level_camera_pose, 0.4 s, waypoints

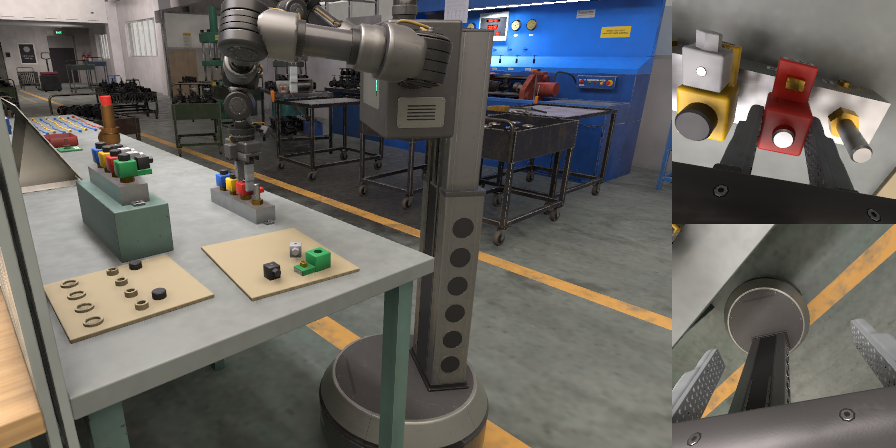R -129 90 1495, 0 100 0, -13 0 99, 110. L -241 324 1229, 0 100 0, 64 0 -77, 35. Base. Camera 1253, 0 33 94, 100 0 0
R468522624500600500487500599110 L440581557500600500564500423035 B500500500

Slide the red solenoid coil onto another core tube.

L440581557500600500564500423046
